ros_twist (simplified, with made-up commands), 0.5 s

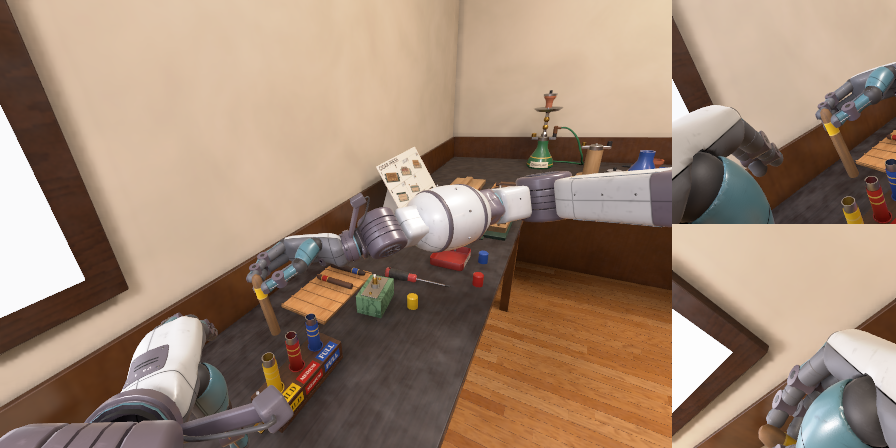R 761 52 273, 5 98 -20, 99 -7 -10, 14, tips 21 41 153, 34 76 155, 9 76 154. L 646 228 265, 27 -37 -89, -86 32 -40, 119, tips 22 14 152, 30 -130 154, 6 -130 154. Base. Camera 327 346 592, 59 -70 -40, -79 -61 -10

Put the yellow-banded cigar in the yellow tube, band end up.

right_twist: {linear: {x: -0.032, y: 0.045, z: -0.033}, angular: {x: 0.20, y: -0.17, z: 0.19}}
right_gripper: {position: 0.000}
right_thumb: {thumb_x: 0.000, thumb_y: 0.000, thumb_z: 0.000}
right_index: {index_x: 0.000, index_y: 0.000, index_z: 0.000}
right_middle: {middle_x: 0.000, middle_y: 0.000, middle_z: 0.000}
left_twist: {linear: {x: 0.000, y: 0.000, z: 0.000}, angular: {x: 0.00, y: 0.00, z: 0.00}}
left_gripper: {position: 0.119}
left_thumb: {thumb_x: 0.000, thumb_y: 0.000, thumb_z: 0.000}
left_index: {index_x: 0.000, index_y: 0.000, index_z: 0.000}
left_middle: {middle_x: 0.000, middle_y: 0.000, middle_z: 0.000}
cmd_vel: {linear: {x: 0.000, y: 0.000}, angular: {z: 0.000}}
